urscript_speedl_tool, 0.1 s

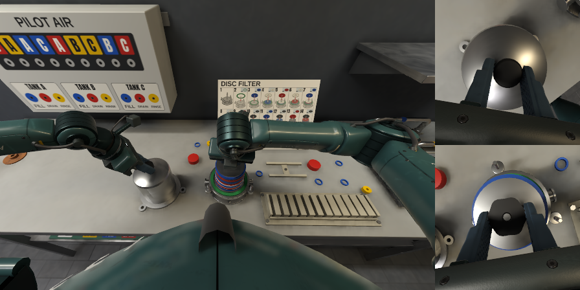R 42 394 304, 6 92 39, 99 -1 -13, 39. L -216 404 290, 30 92 25, 63 0 -77, 31. Base. Head 0 47. Camera 559, 0 73 68, 100 0 0

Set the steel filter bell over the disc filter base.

speedl(in_tool([0.000, 0.000, 0.000, -0.04, -0.01, 0.04]), a=5) # right
rq_move(134) # right
speedl(in_tool([0.047, 0.003, -0.096, 0.00, 0.00, 0.00]), a=5) # left
rq_move(255) # left
set_base([0.000, 0.000, 0.00])
set_head([0.00, 0.00])
